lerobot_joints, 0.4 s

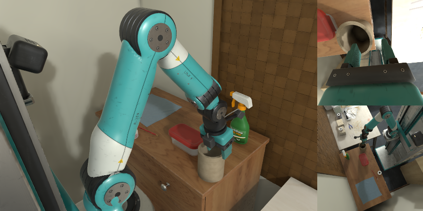R joints 8 19 130 -2 16 -7, 611 -142 152, 25 0 -97, -1 -100 -1, 53. Torso joints 760. Camera 70 -523 698, 54 68 -50, 76 -65 -7
{"j1.pos": 7.9, "j2.pos": 18.5, "j3.pos": 130.5, "j4.pos": -2.3, "j5.pos": 16.5, "j6.pos": -6.6, "grip.pos": 56, "t1.pos": 759.8}

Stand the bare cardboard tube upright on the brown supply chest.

{"j1.pos": 7.5, "j2.pos": 26.4, "j3.pos": 129.1, "j4.pos": -2.0, "j5.pos": 9.6, "j6.pos": -6.5, "grip.pos": 51, "t1.pos": 759.8}
